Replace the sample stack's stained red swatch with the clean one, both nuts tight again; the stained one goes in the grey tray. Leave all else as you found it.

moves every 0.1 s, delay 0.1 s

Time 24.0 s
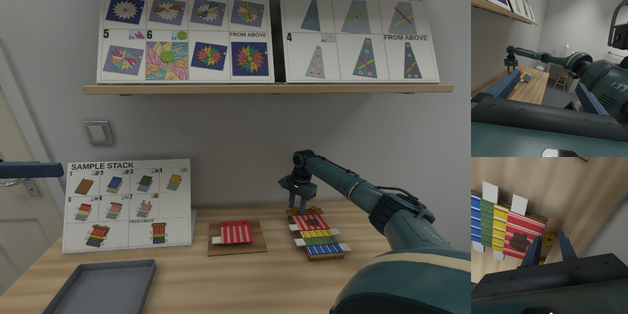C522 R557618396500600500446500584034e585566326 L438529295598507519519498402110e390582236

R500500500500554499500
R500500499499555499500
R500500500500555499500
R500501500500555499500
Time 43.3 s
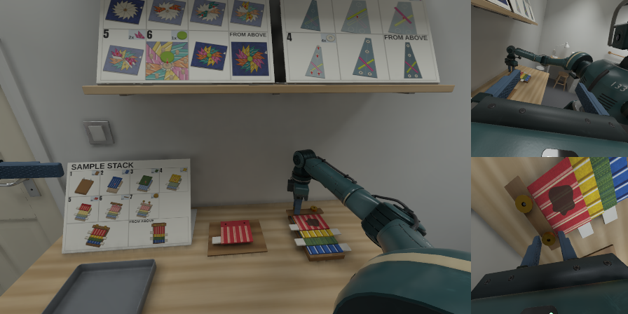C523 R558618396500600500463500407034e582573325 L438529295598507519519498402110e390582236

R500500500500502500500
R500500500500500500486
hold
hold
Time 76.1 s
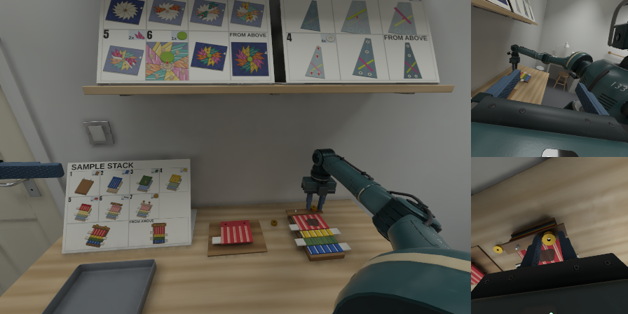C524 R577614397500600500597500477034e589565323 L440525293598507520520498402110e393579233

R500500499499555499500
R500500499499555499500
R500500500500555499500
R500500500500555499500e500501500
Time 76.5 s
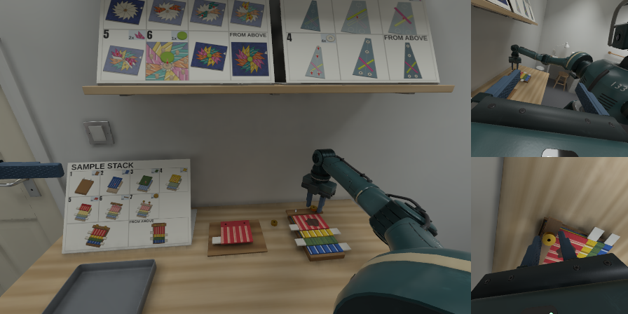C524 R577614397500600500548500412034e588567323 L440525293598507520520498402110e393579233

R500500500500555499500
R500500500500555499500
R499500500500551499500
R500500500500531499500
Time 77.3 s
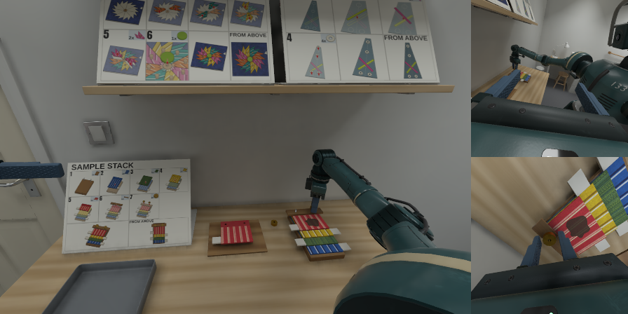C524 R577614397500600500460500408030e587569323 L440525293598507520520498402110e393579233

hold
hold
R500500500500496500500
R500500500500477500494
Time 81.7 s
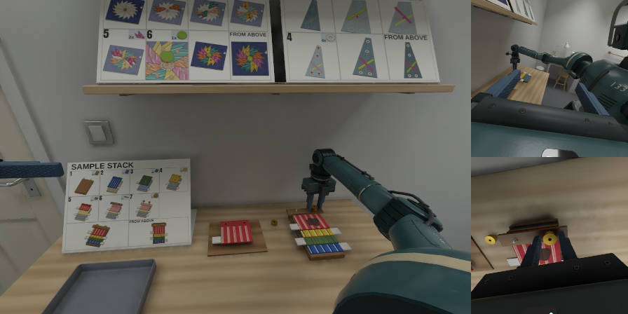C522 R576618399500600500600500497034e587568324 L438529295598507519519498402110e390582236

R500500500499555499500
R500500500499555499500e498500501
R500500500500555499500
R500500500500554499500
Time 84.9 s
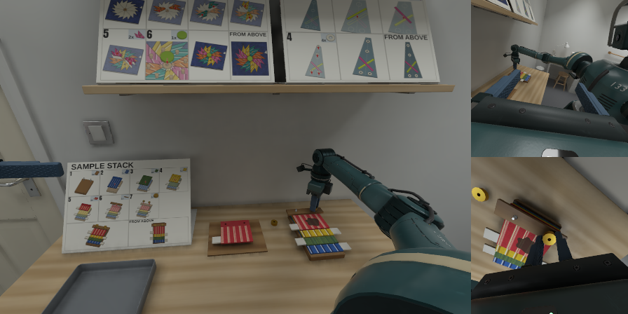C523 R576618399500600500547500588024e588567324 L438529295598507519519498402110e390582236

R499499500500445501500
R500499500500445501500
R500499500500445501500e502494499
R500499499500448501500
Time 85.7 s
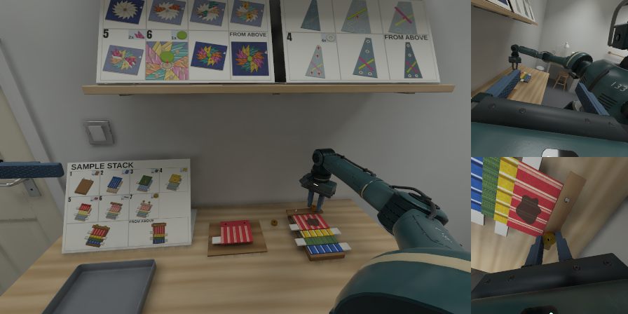C523 R576618399500600500431500572024e589565324 L438529295598507519519498402110e390582235

hold
R500499499500508500510
R500499499500518500500
R500500500500534499500
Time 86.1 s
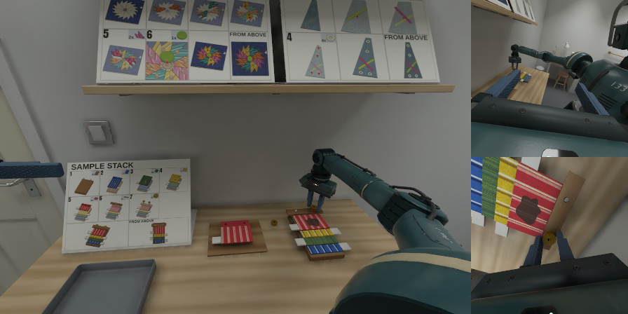C523 R576617398500600500440500580034e589565324 L438529295598507519519498402110e390582235

R500501500500548499500
R500501500499554499500
R500500500499555499500
R500500500500554499500
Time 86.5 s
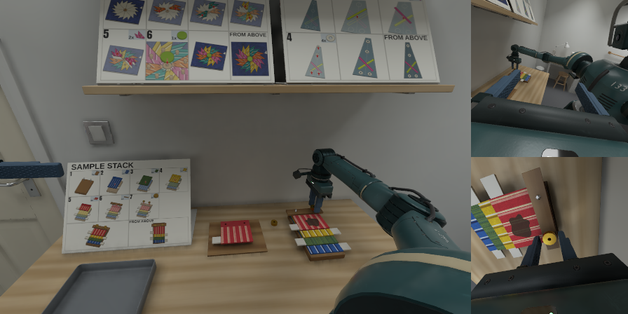C523 R576618399500600500513500599034e588566324 L438529295598507519519498402110e390582236

R500500500500555499500
R500500499500555499500
R500500500500555499500
R500500500500555499500e500500500
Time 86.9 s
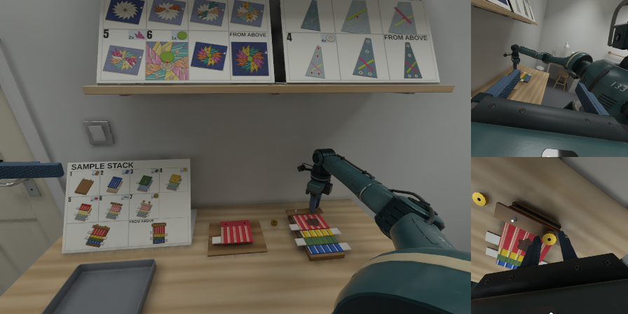C523 R576618399500600500583500556034e588567324 L438529295598507519519498402110e390582236

R500500500499555499500
R500500500500555499500
R499501500500555499500
R500500500500555500500
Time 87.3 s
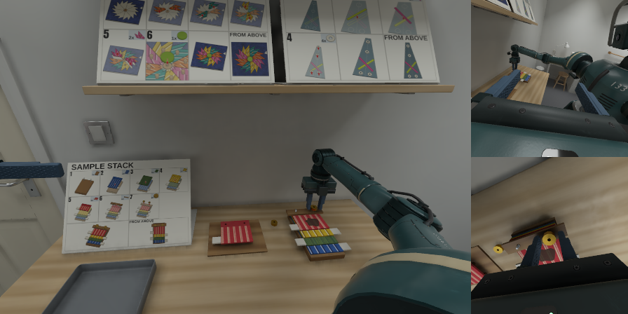C524 R577614397500600500597500477034e589565323 L440525293598507520520498402110e393579233

R501500500500555500500
R500500499499555499500
R500500499499555499500
R500500500500555499500
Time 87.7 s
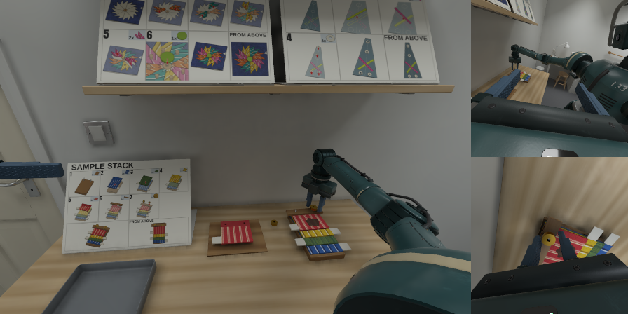C524 R577614397500600500557500418034e588566323 L440525293598507520520498402110e393579233

R500500500500555499500
R499500500500554499500e499502501
R500501500499551499500
R500500500500532499500
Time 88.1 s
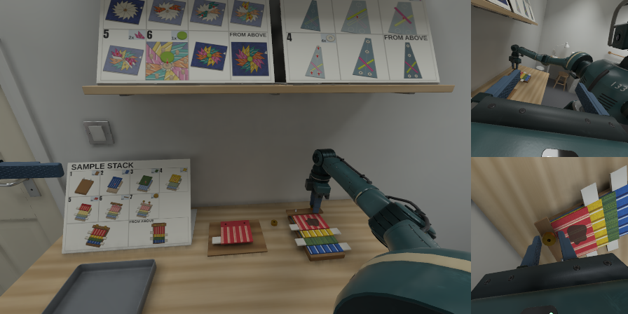C522 R576618398500600500477500403034e586572324 L438529295598507519519498402110e390582236

R500500500500511500500
hold
R500500500500499500486
hold
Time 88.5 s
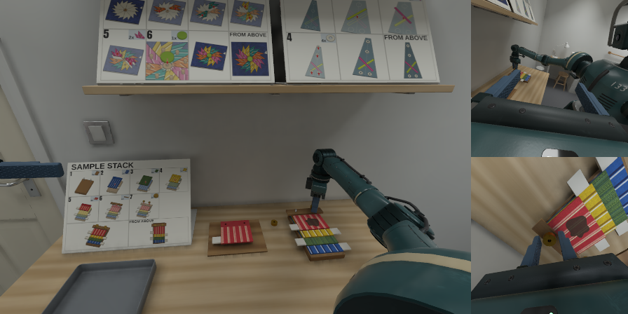C522 R576618398500600500459500409034e585572324 L438529295598507519519498402110e390582236

hold
hold
R500500500500496500500
R500500500500477500494
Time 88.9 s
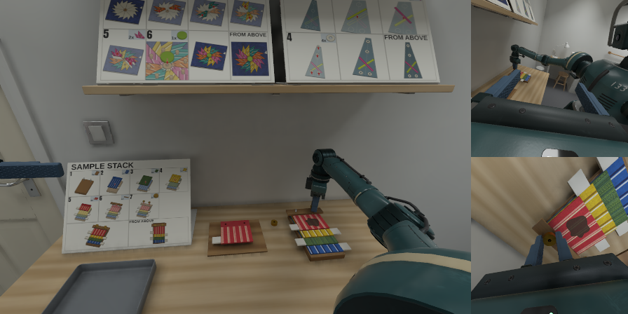C523 R576618398500600500460500408025e585572324 L438529295598507519519498402110e390582236

R500500500500457501500
R500500500500447501500
R500500500500445501500
R500499500500445501500
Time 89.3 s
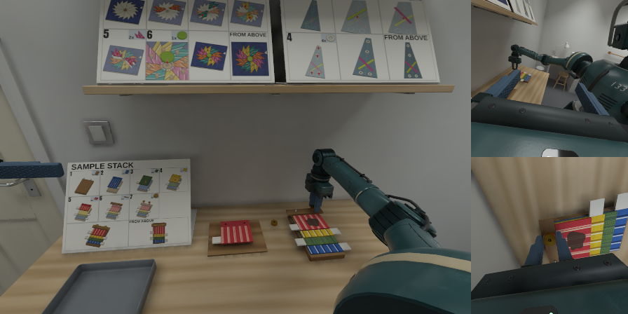C523 R576618399500600500534500406025e586570324 L438529295598507519519498402110e390582236

R500499499500445501500
R500499499500445501500
R500499499500445501500
R500499500500445501500
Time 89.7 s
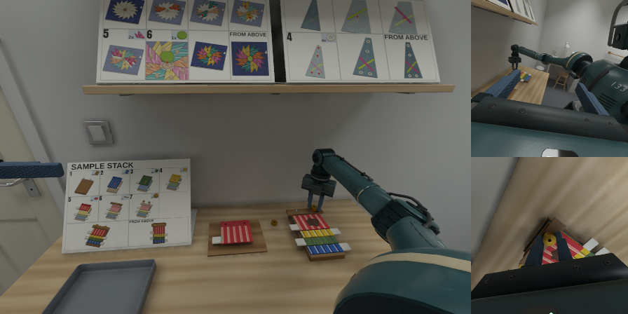C523 R576618398500600500588500453025e587569324 L438529295598507519519498402110e390582235

R500499500500445501500e503493500
R500499500500445502500
R500499500500445502500
R500499500501445501500
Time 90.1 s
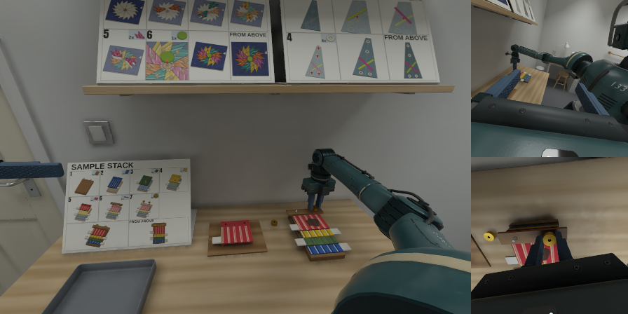C524 R577614397500600500594500534025e590563323 L440525293598507520520498402110e393579233

R500499500501445501500
R501499500500445501500
R501499500500445501500
R501499500500445501500
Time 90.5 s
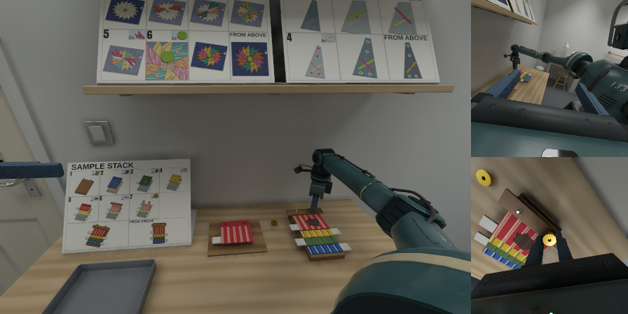C524 R577614397500600500528500596025e590562323 L440525293598507520520498402110e393579233

R500499500500445501500
R500499500500445501500
R500499501500447501500
R500499501501460501500
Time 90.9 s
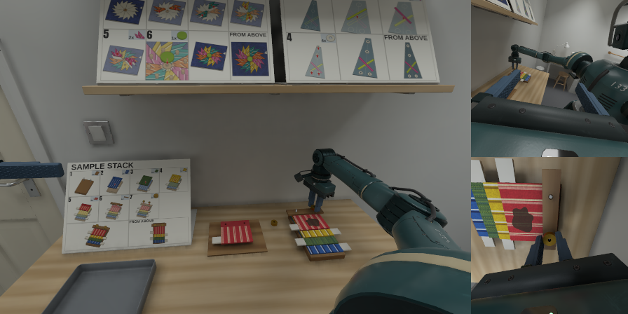C524 R577614397500600500457500590025e590562323 L440525293598507520520498402110e393579233

R500500501501474501500
R500499501500481500500
R500498501500483500500
R500496501501490500500
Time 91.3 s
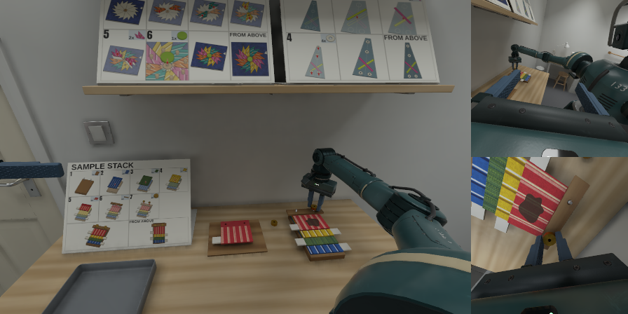C524 R577613397500600500424500566025e590561323 L440525293598507520520498402110e393579233

R500493500
R500495500500500500500
hold
hold
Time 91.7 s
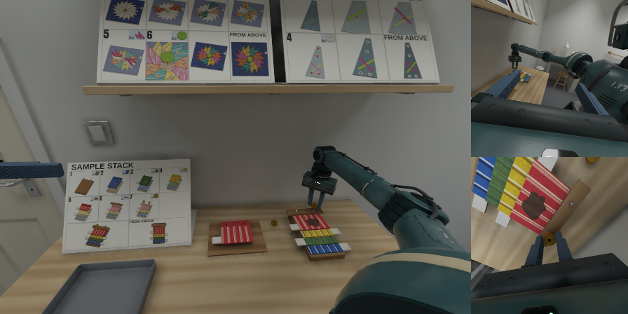C524 R578612397500600500421500561025e591561323 L440525293598507520520498402110e393579233

hold
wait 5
R501494500500502500500
R504488500500504500500
R514488500500506500500
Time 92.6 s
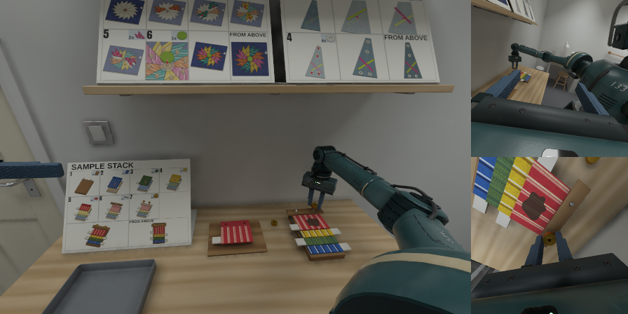C524 R578610397500600500422500563025e591560323 L440525293598507520520498402110e393579233

R525493499500508500500
R536498499500510500500
R541503499500512500500
R536512499500512500500
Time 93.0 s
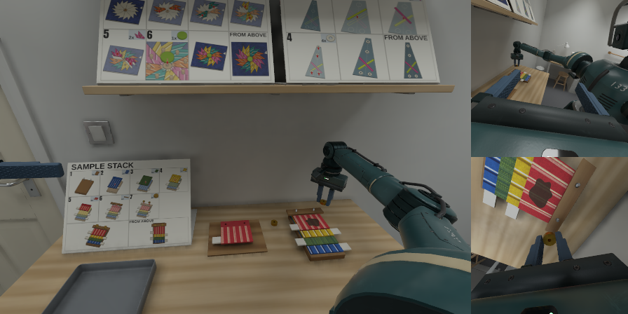C524 R590608397500600500431500573025e593558322 L440525293598507520520498402110e393579233

R526521499501512499500
R514531499500512499500
R506536500500511499500
R502532500500508499500
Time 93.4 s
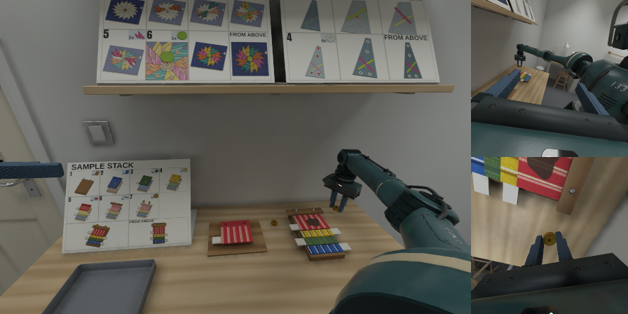C524 R600616397500600500444500583025e593560322 L440525293598507520520498402110e393579233

R501523500500506500500
R500513500
R500506500
hold
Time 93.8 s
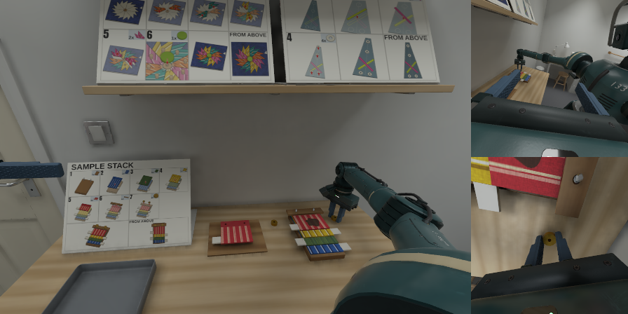C524 R600627397500600500452500588025e589564323 L440525293598507520520498402110e393579233

hold
hold
R500502500500500500511
hold
hold
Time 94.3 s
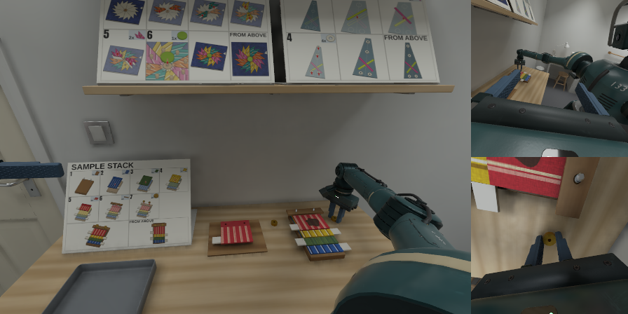C524 R600628397500600500452500588032e589564323 L440525293598507520520498402110e393579233

hold
R499496500500501500508
R499490500500502500500
R500482500500504500500
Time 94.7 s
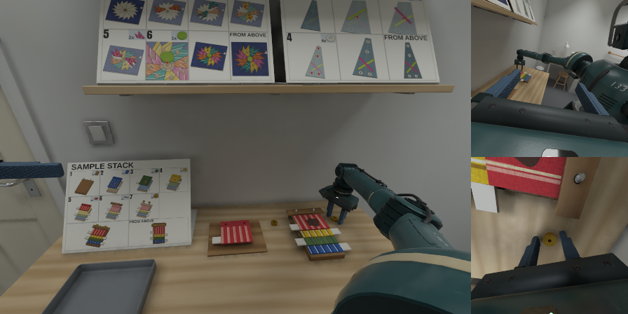C524 R600627397500600500453500588044e590563323 L440525293598507520520498402110e393579233

R500473500500506500500
R497467501500508500500e508485498
R491467501500509500500
R482472500500510500500
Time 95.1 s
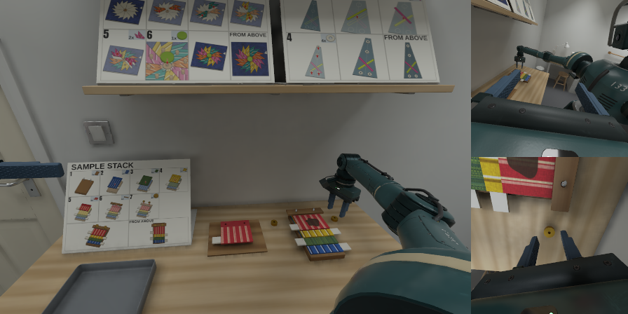C524 R599615397500600500462500592044e593558322 L440525293598507520520498402110e393579233

R472481500499511500500
R463491500499511500500
R455498500500511500500
R456501500500510500500
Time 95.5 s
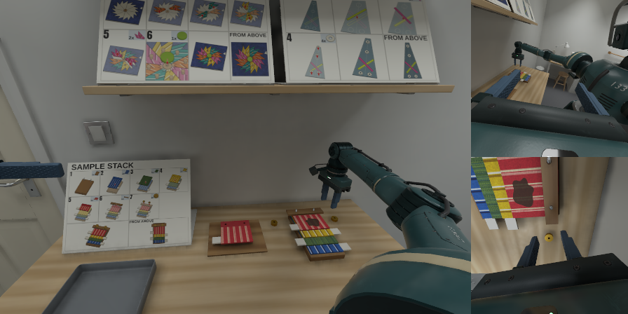C524 R585608397500600500478500597044e593558322 L440525293598507520520498402110e393579233

R464501500499509500500
R472501500499506500500
R481501500500504500500
R489501500
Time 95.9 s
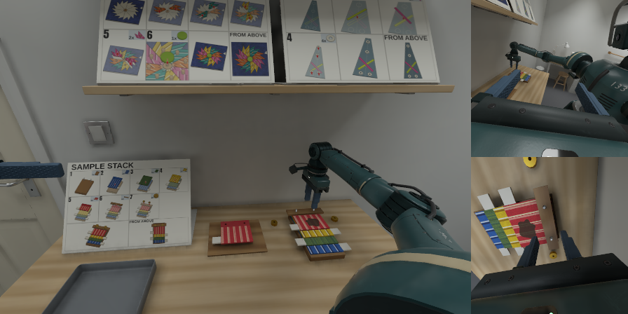C524 R571608397500600500489500599044e589561324 L440525293598507520520498402110e393579233

R496500500500501500500
hold
hold
R500504500
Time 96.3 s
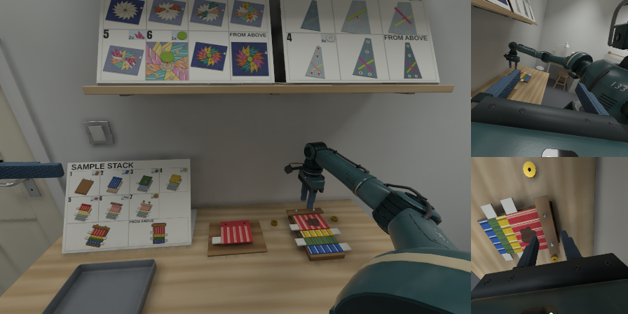C524 R569608397500600500491500600044e589561324 L440525293598507520520498402110e393579233

R500509499
R500513499
R500515500
R500515500
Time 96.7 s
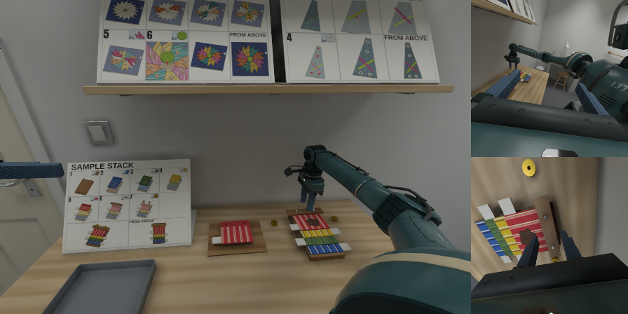C524 R569611397500600500491500600044e589562324 L440525293598507520520498402110e393579233

R500513500
R500510500
R500507500
R500504500
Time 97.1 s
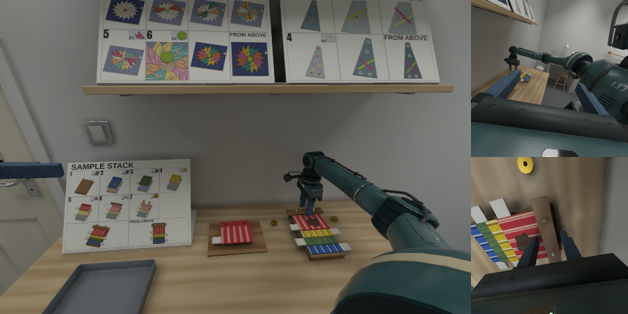C524 R569617397500600500491500600044e588564323 L440525293598507520520498402110e393579233

hold
hold
R500500500500500500476
hold
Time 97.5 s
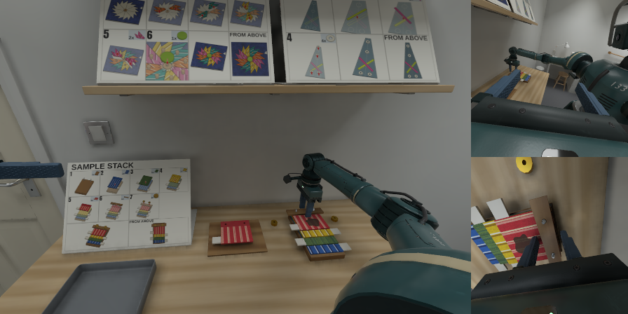C524 R569618397500600500491500600044e588565323 L440525293598507520520498402110e393579233

hold
hold
hold
hold
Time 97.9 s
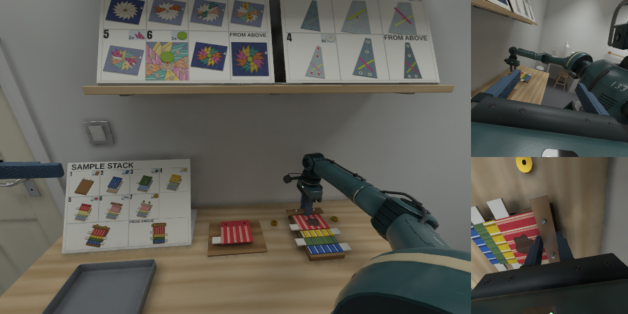C524 R569618397500600500491500600027e588565323 L440525293598507520520498402110e393579233

R500500500500500500492
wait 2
R500496500
R500492500
R500487500
R500485499
R500484496
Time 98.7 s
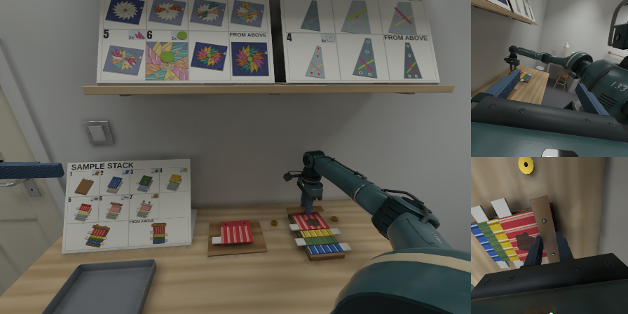C524 R569614396500600500491500600027e589563323 L440525293598507520520498402110e393579233

R501485491
R502491481
R503497470
R504499461500500500500
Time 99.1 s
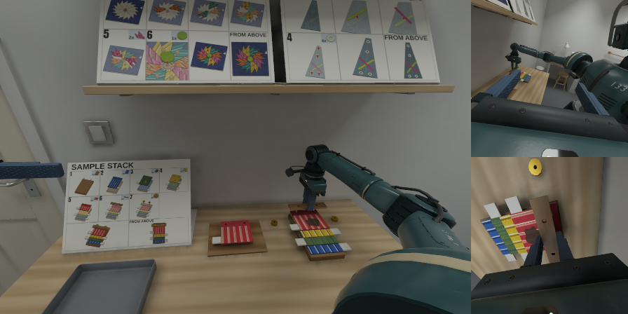C524 R569609390500600500491500600027e598558318 L440525293598507520520498402110e393579233

R503498455
R502499451500499500500e527434472
R503500449e517430472
R504500448
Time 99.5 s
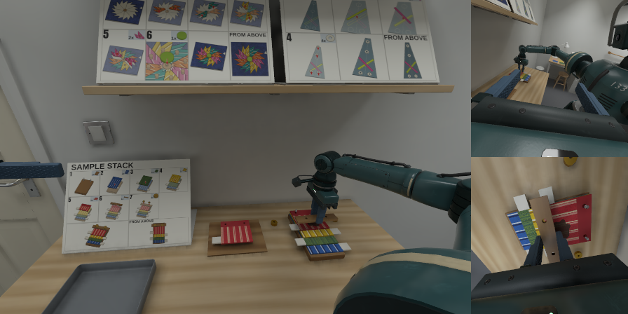C524 R571610372501600501490499600027e608540308 L440525293598507520520498402110e393579233

R505501449
R505502451
R504505455500500500500
R504512465
